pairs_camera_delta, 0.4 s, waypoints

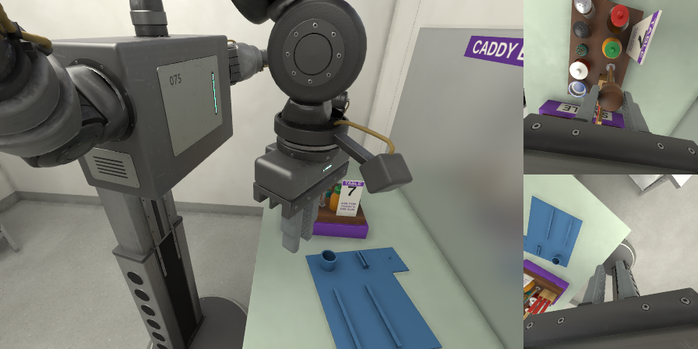R 45 76 313, -1 86 52, -69 37 -63, 18. L 324 -141 1168, 0 86 51, 100 4 -8, 35. Base. Camera 1507, 0 -86 -51

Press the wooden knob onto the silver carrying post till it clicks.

R: position x=+0 y=+0 z=+0 | L: position x=-1 y=+8 z=+5 rotation rx=+0.0 ry=+0.0 rz=+0.1 grip=-35
